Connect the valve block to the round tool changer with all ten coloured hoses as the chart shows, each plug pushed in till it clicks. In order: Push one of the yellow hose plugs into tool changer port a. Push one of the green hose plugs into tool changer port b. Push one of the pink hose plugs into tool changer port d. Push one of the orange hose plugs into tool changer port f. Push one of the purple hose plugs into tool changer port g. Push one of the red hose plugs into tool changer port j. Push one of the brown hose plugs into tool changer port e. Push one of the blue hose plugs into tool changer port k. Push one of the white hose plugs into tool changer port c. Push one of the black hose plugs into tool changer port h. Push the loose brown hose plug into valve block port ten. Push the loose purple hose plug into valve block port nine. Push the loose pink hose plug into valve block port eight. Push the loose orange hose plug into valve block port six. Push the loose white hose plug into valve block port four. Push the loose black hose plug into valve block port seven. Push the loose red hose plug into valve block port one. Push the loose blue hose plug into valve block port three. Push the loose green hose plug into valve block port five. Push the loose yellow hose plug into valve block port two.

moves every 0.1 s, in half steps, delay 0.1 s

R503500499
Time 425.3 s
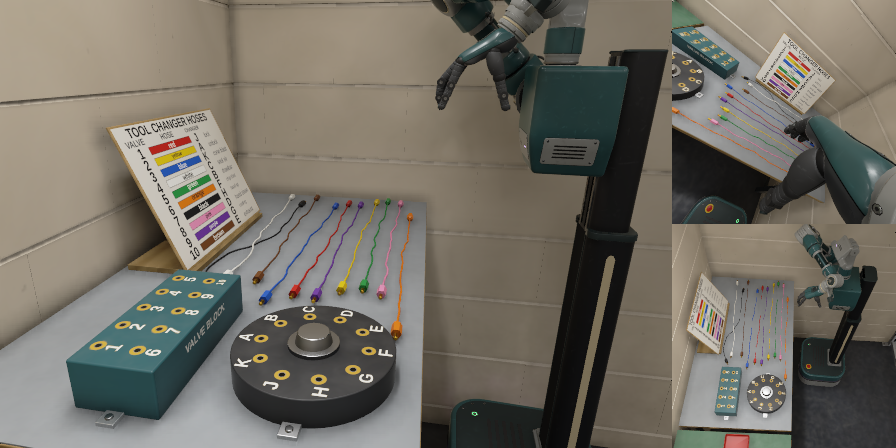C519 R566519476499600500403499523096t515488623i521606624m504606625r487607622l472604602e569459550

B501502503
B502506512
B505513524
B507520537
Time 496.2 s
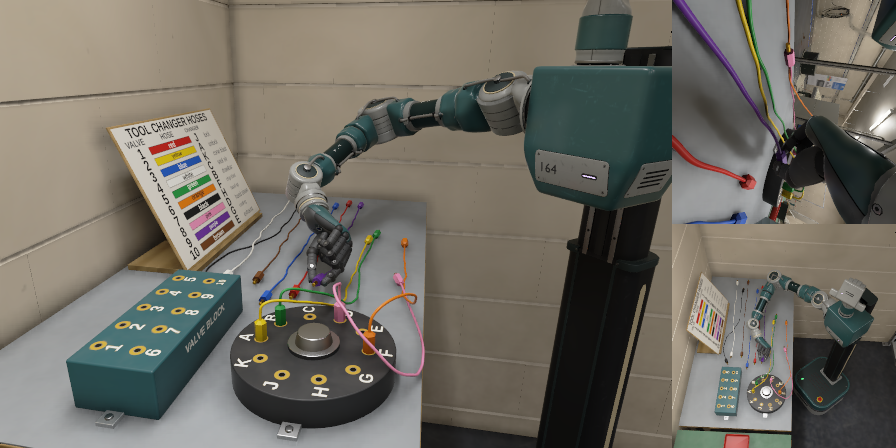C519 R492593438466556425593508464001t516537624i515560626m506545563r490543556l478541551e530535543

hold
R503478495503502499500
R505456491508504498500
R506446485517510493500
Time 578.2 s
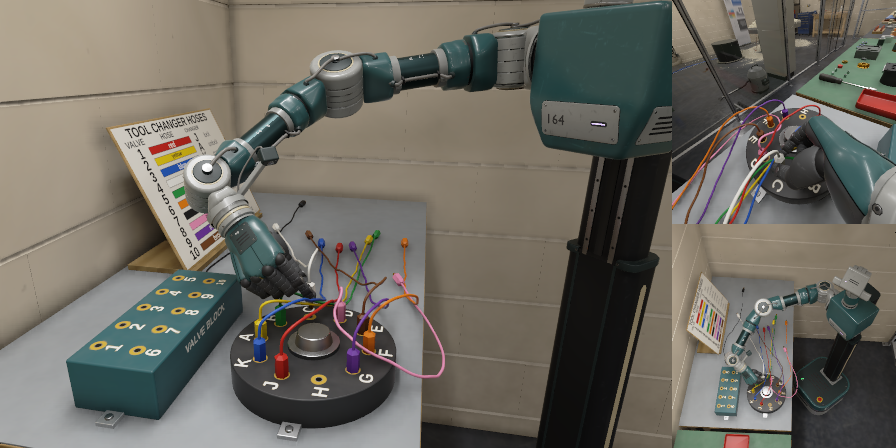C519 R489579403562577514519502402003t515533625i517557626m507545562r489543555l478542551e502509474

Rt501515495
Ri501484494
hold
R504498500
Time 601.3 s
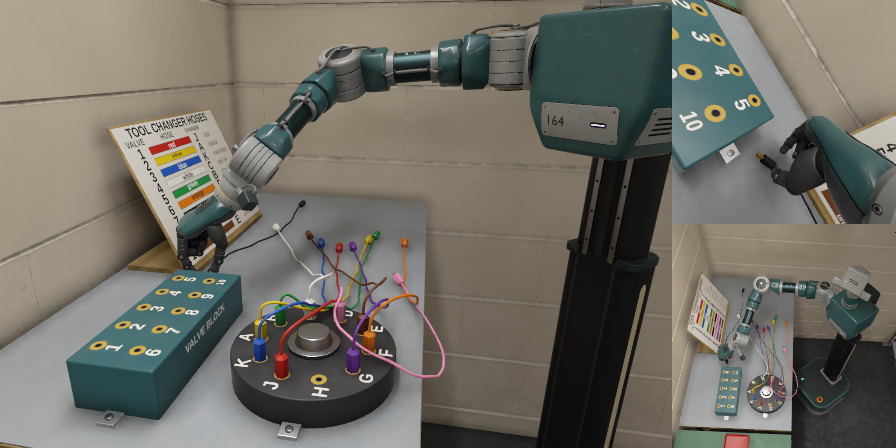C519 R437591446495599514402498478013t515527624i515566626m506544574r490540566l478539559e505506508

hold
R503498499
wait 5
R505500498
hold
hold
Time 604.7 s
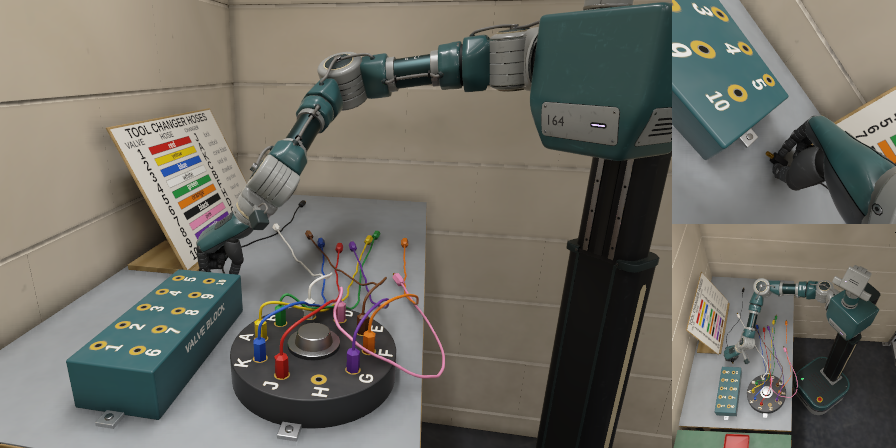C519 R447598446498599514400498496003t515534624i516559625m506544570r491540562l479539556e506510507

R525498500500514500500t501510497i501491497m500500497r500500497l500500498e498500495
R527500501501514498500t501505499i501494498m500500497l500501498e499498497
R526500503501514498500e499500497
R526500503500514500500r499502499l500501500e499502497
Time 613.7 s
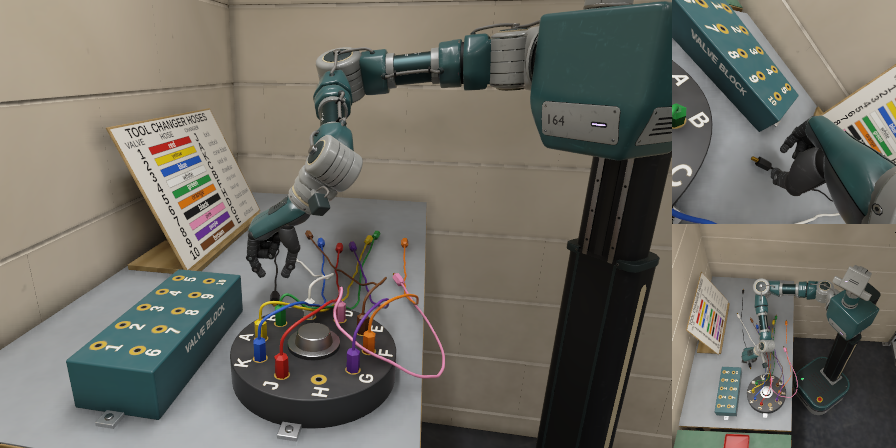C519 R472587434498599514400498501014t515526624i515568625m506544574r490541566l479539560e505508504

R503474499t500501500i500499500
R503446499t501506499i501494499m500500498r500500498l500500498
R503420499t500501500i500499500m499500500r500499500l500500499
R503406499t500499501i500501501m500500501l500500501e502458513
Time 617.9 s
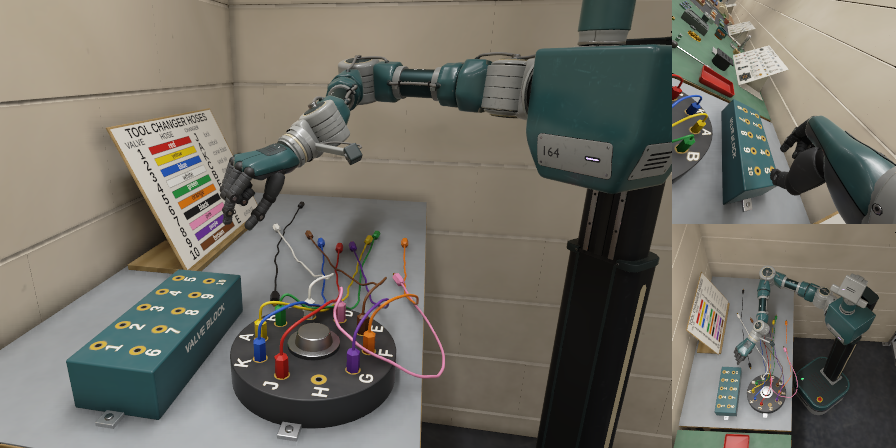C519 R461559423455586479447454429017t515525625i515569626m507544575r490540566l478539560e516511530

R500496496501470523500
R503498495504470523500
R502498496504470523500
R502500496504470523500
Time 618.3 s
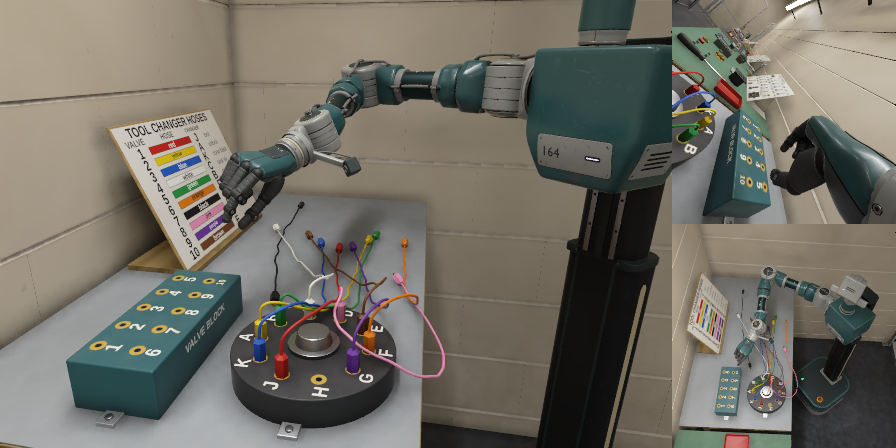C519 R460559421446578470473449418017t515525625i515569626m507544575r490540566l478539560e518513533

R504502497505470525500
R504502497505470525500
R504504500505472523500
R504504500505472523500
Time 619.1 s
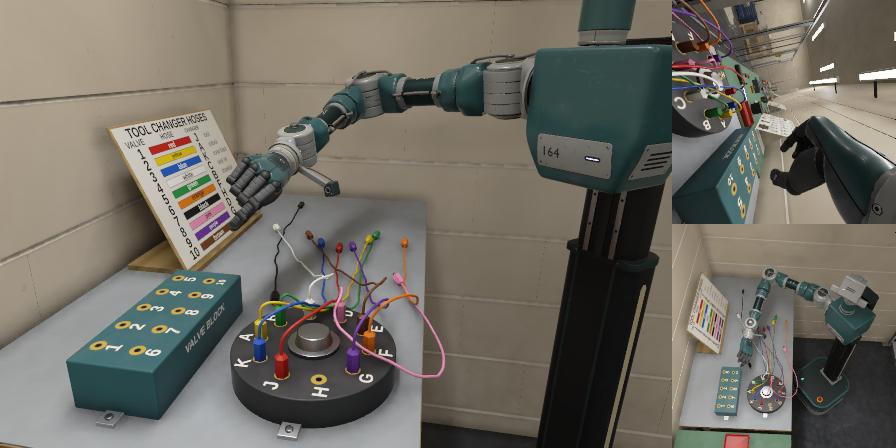C519 R461560421439562451525456414017t515525625i515569626m507544575r490540566l478539560e520519535

R510512503506468522500
R511514506506468522500
R508516507507470520500
R508516507507470520500
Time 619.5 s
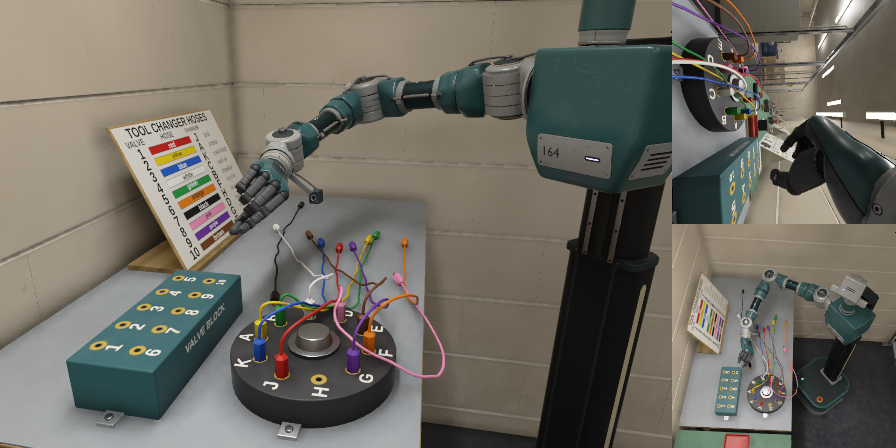C519 R462563422442554439554470422017t515525625i515569626m507544575r490540566l478539560e520522534

R510520507507468520500
R510522510508468518500
R511522513508468518500
R511522513508466518500
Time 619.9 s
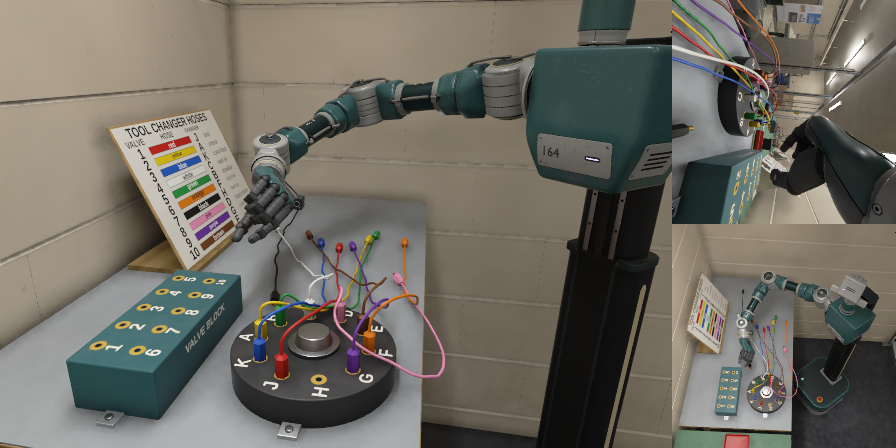C519 R464567423449551430573482434017t515525625i515569626m507544575r490540566l478539560e519524532

R511524513509466516500
R510528515510466515500
R511528517508466514500
R511530517508464511500
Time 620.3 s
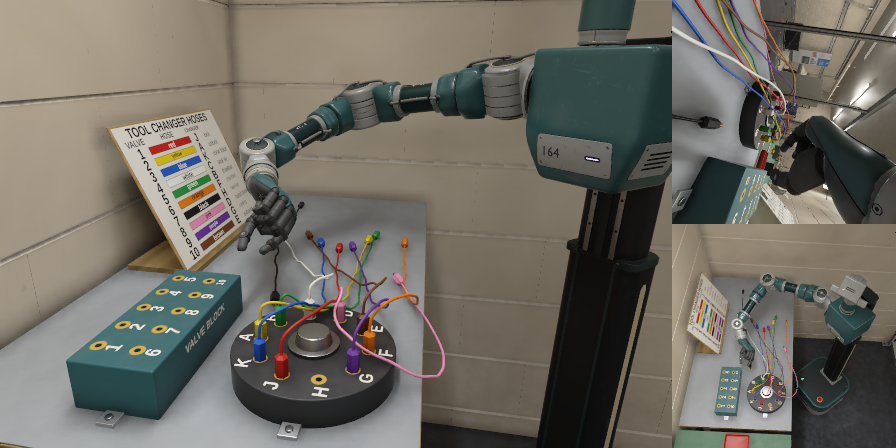C519 R467574427464550421590497457017t515525625i515569626m507544575r490540566l478539560e516525528

R513532518509464509500
R512532520509464509500
R513532523509464509500
R513532523508464507500
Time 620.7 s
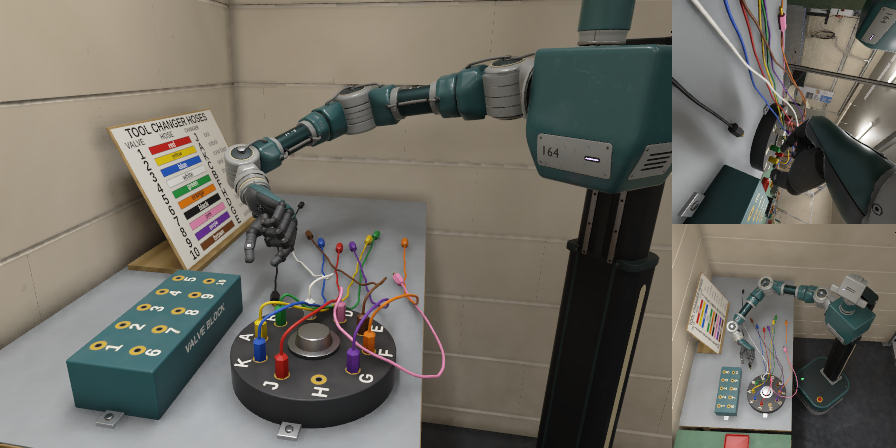C519 R469580430480552417598505480017t515525625i515569626m507544575r490540566l478539560e513527523

R511532522508466502500
R510526519506472501500
R508516514506480501500
R507508508504488500500
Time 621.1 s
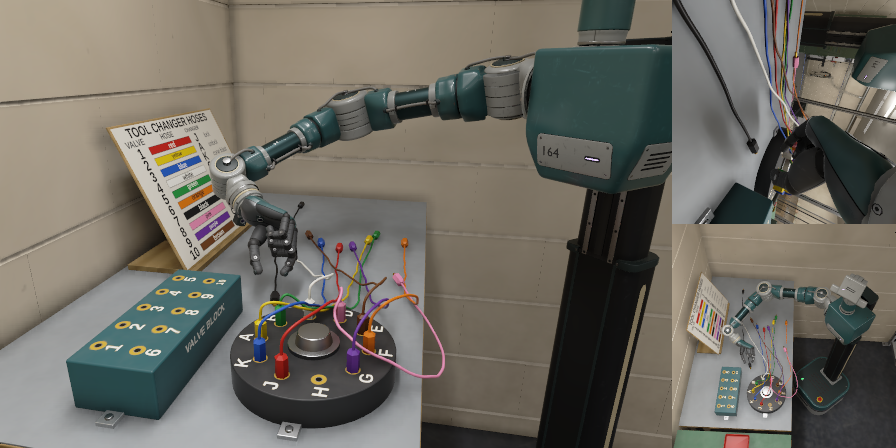C519 R471587435499556417599509505017t515525625i515569626m507544575r490540566l478539560e510529516

hold
hold
hold
hold
R504512497
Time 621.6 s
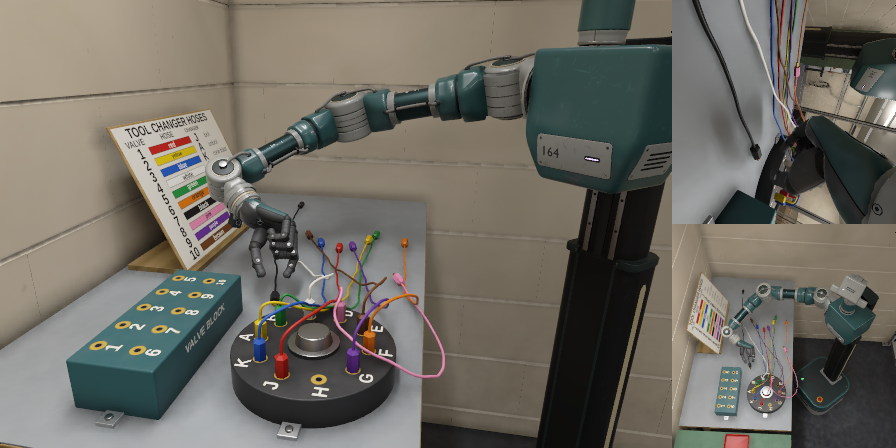C519 R472589436503558418599509510017t515525625i515569626m507544575r490540566l478539560e509529514

R504528497
R504536497
R504538497
R503536499
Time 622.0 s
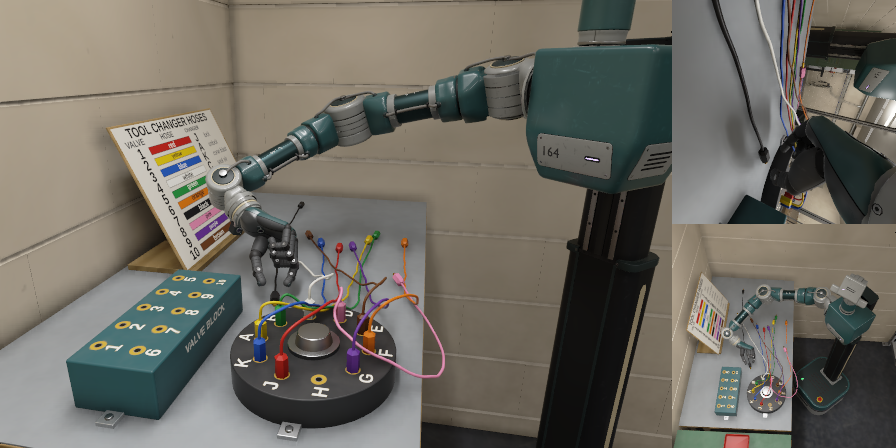C519 R472594436504558418599509510017t515525625i515569626m507544575r490540566l478539560e509532512

R503532499
R503518499
R504506500
hold
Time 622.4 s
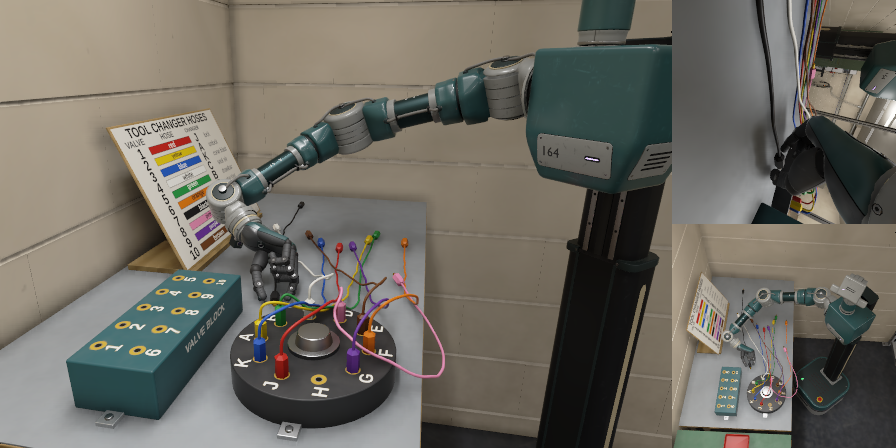C519 R472600436504557418599509510017t515525625i514569626m507544575r490540566l478539560e509535510

hold
Rt500504500i501497500
Rt500506500i501494500
Rt500506500
Rt500505500i501493500
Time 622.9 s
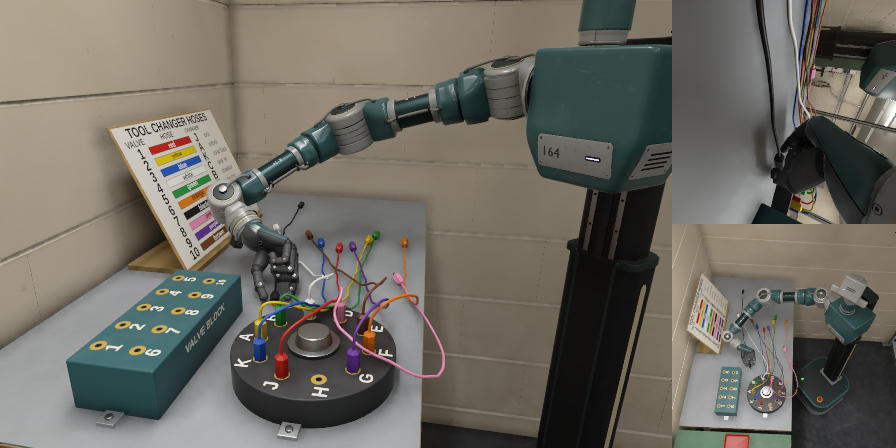C519 R473600436504557418599508510012t515529625i515568626m507544575r490540566l478539560e509535510

Rt500505500i501492500
Rt500505499i501491499
Rt500505500i502489499
Rt500505500i502488499
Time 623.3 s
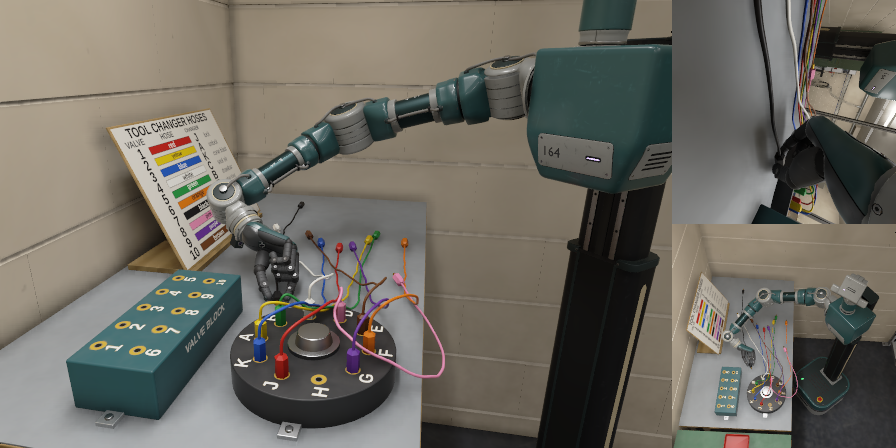C519 R473600436504557418599508510005t515534624i515565627m507544575r490540566l478539560e509535509

R500506500501500503500t500505499i502488497m500500499
Rt502515494i504479492m500500497r500500497l501500498
Rt503525489i506469486
Rt503527487i506469485m500500497r500500497l501500497
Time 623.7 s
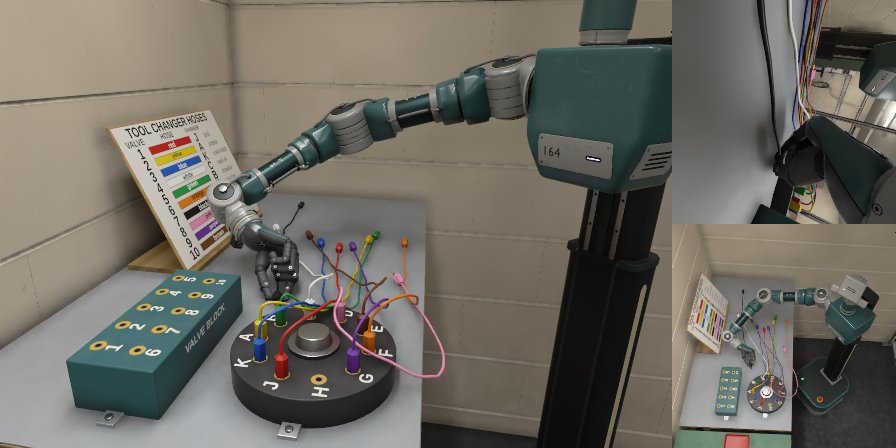C519 R473600436504557418599508511002t515535625i515562627m507544573r490540566l479539559e509535509

Rt503527488i506469486m500500497r500500497
Rm500500497r500500497l501500498
R500500500t502526488m500500497r500500497l500500498
R502478496504504502500m500500497r500500497l500500498
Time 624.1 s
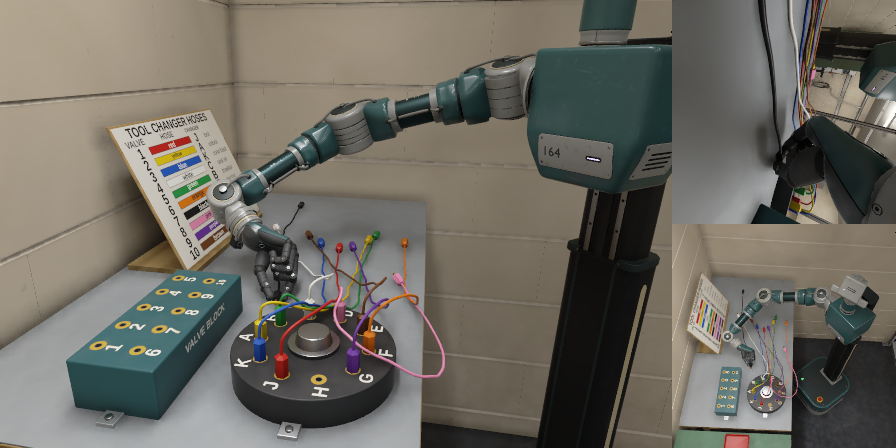C519 R473600436504557418599508511000t516537624i515561626m507544570r490540562l479539556e509535509

R504452493506508501500
R510434490513516500500t501519492i505476490m500500497r500501497l500501498
R514432483521524500500t500516494i503480492m500500497l500501498
R515436476523528499500t500513495i503483494m500500497r500501498l500501498
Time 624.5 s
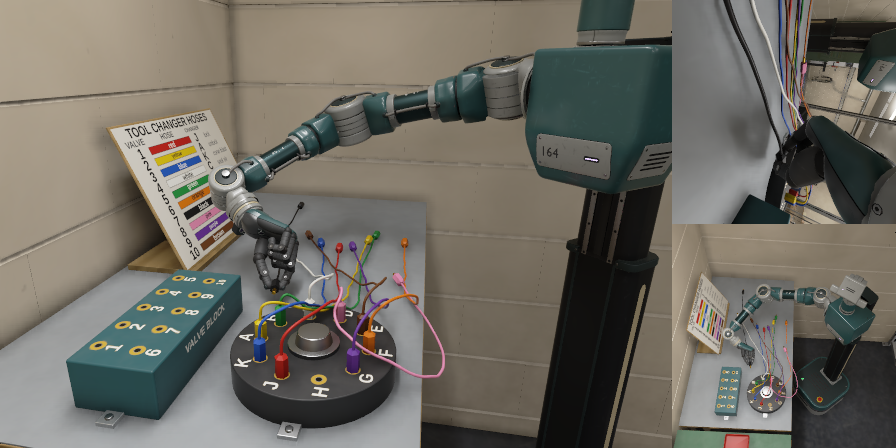C519 R473590434496563422600508502000t516537624i515559626m507544566r490540558l478540553e510527517

R513440473524528497500t500513496i503486496m500501497r500501499
R513442468525528495500r500501499l500501499
R516446463526530494500i502486495r500501499e492456493
R517448459524530493500r499501499
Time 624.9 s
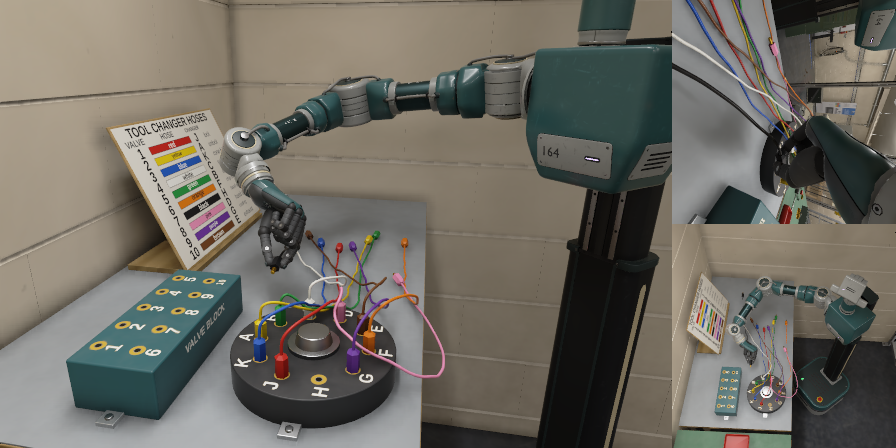C519 R475578429483576438598507482001t516536624i517559626m507545562r490541557l478541551e510518519

R517450457524528493500r499502499
R518454455524528490500
R517456452525530488500
R519460449523530487500
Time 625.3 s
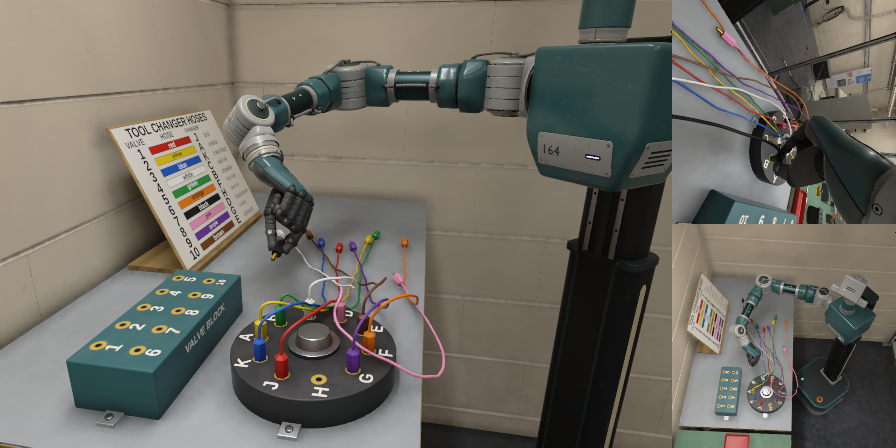C519 R478568420477587457592506462001t515536624i516559626m507545562r490543556l478542551e507510513

R518464446523528487500
R518468446521528486500
R516470445519530485500
R517474443520530484500
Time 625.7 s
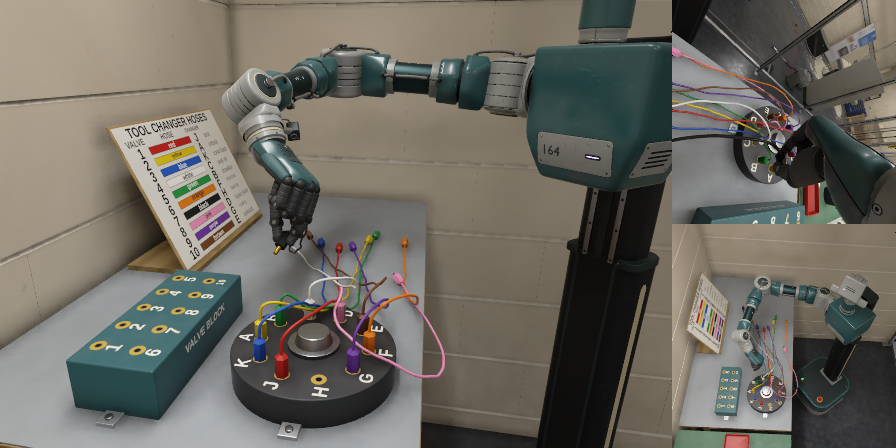C519 R480562410478594475584505446001t515536624i516559626m507545562r489543556l478542551e505505505

R517476443518528483500
R517480443517528482500
R517484443517530482500
R516490445517530482500
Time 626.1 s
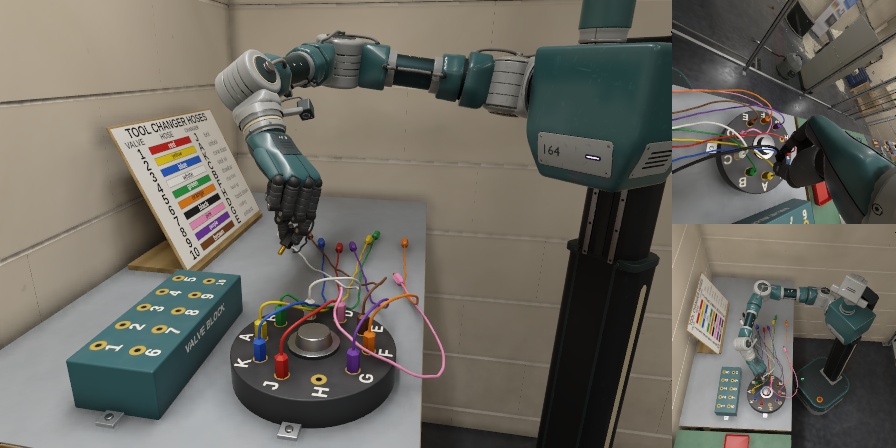C519 R484556397490599494569503427001t515536624i516559626m507545562r489543556l478542551e502499488

R514494444515528481500
R513498446511528479500t502515495i502487496
R514504449511530479500
R514508453511530479500
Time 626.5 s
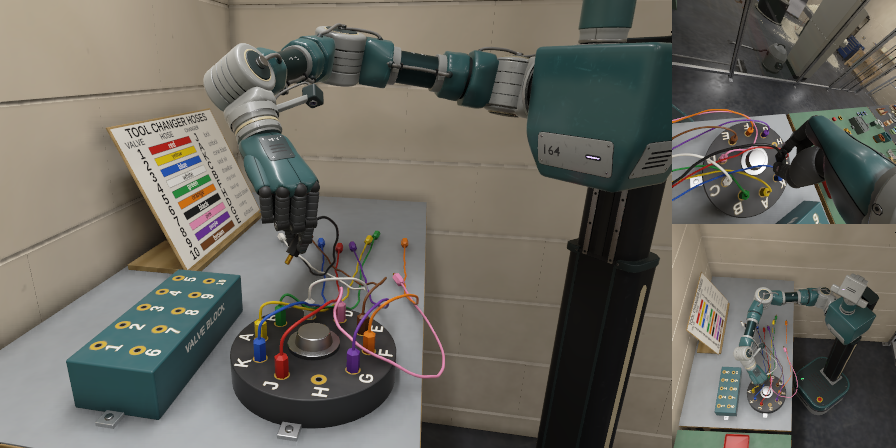C519 R487556387504600505554502416001t515536624i516559626m507545562r489543556l478542551e502498478

R514512453510528478500
R510516456508528477500
R510520460506530476500
R510526465506530476500
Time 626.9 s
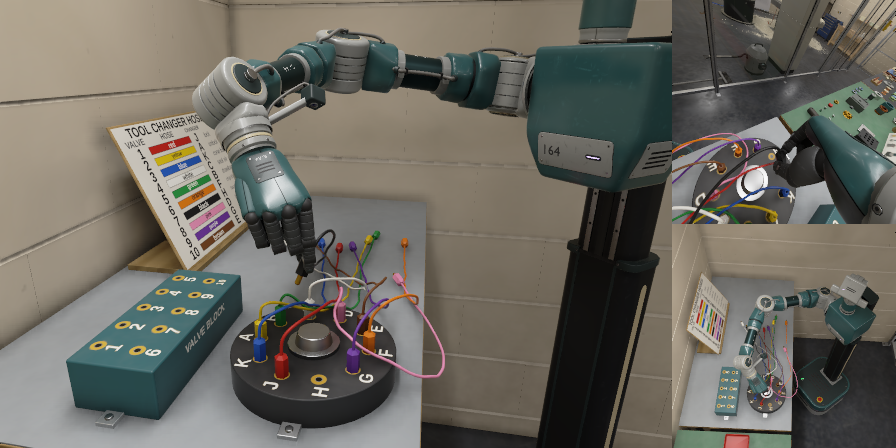C519 R490558377523597510534501406000t516537624i516559626m507545562r489543556l478542551e503501467

R509532466503530477500
R509538471502528476500
R507542474502528476500
R507550479501528478500
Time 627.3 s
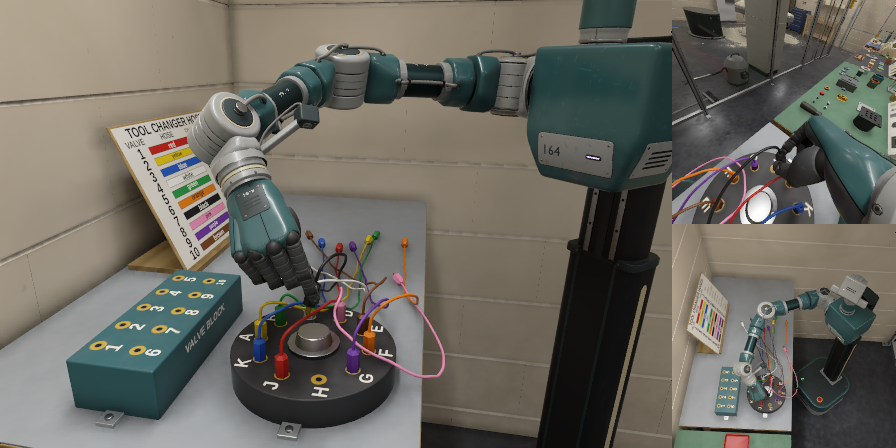C519 R492565370542590505513500401001t516537624i515560626m507545562r489543556l478542551e503508462

R507560483500526479500
R506560489499518486500
R504552493
R504530497
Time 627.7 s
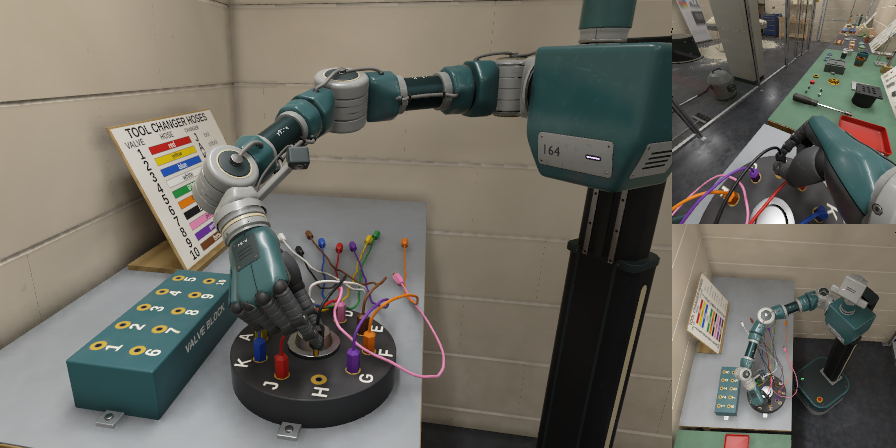C519 R493577366556583497495499400001t516537624i515561627m507545562r489543556l478542551e504518461

Rt500513496i503482494
hold
hold
hold
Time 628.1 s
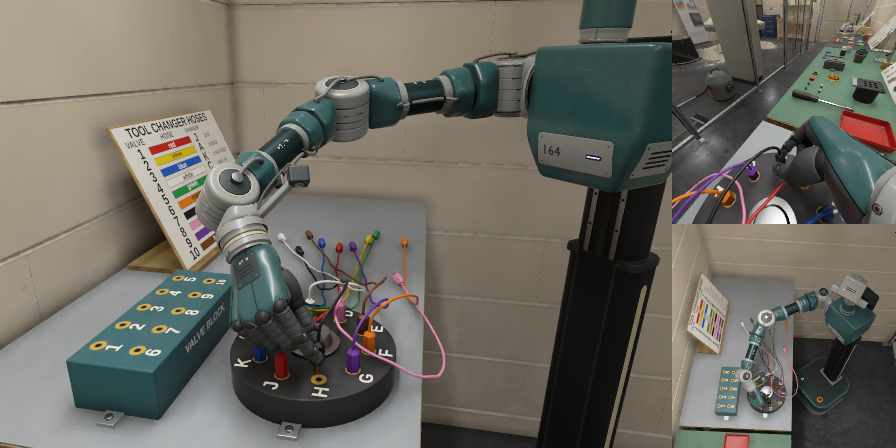C519 R493581365556583496495499400002t516535625i515560626m507545562r489543556l478542551e504521460

hold
R504502500500500496500
R506506501502500492500
R506508501501500494500
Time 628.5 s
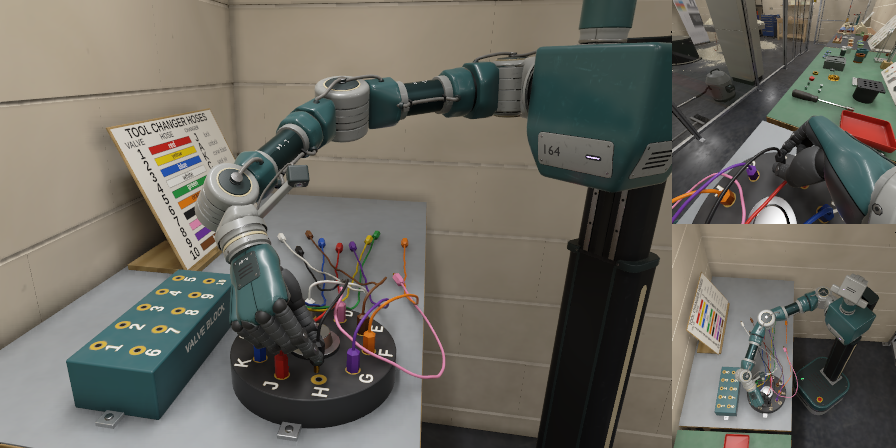C519 R493581365558581496495499400002t516535625i515560626m507545562r489543556l478542551e504522459

R504506500
R504508502
R502510501
R503512499
